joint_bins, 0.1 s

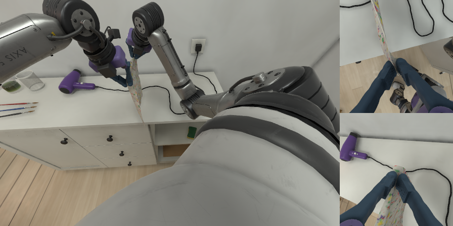R joints 36 22 1 114 17 -107 55, 567 -368 1063, 67 -10 -74, -60 -66 -45, 1. L joints 94 -14 -83 68 -90 76 -140, 436 -228 1065, 7 -35 -93, -69 -69 21, 2. Torso joints 255. Camera 90 -57 1339, 41 -47 -78, -75 -66 0

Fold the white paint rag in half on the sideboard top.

128 128 128 128 128 128 128 1 128 128 128 128 128 128 128 1 128
